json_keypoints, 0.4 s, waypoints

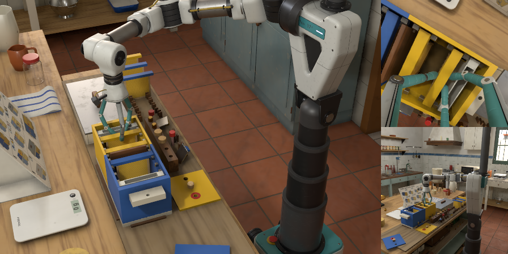R 584 -286 145, 0 0 -100, -15 -99 0, 24, tips 0 -22 200, 14 9 199, -14 9 199. Base. Camera 1084 1137 1212, -39 -72 -57, -87 48 -2
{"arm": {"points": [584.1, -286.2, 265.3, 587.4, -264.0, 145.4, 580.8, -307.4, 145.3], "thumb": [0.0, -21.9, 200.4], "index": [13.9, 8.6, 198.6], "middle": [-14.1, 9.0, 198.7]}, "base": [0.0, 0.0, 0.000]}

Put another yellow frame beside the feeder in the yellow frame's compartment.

{"arm": {"points": [584.0, -286.3, 265.5, 588.2, -258.1, 145.6, 579.8, -313.5, 145.4], "thumb": [0.0, -29.5, 199.9], "index": [19.4, 11.5, 199.2], "middle": [-19.6, 11.9, 199.3]}, "base": [0.1, -0.2, 0.000]}
